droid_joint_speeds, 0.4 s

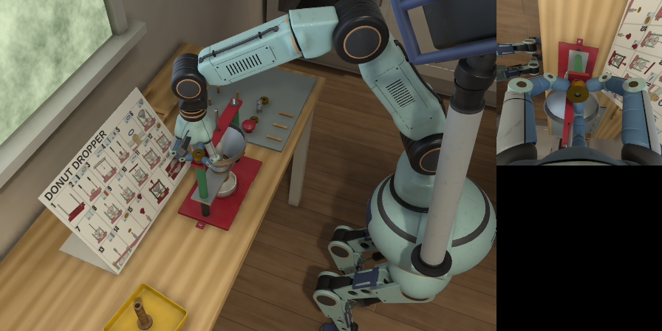R joints -23 22 83 -4 66 46, 483 206 247, 0 1 -100, 93 -36 0, 26, tips 0 -24 132, 18 9 132, -17 9 132. Torso joints 229. Base. Camera 85 862 1120, 24 -60 -77, -93 -37 0

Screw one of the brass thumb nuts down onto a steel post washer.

[0.00, -0.01, 0.02, 0.01, -0.01, 1.94, 0.92, 0.000, 0.000, 0.000, 0.000, 0.000, 0.000, 0.000, 0.000, 0.000, 0.000, 0.000, 0.000, 0.000]
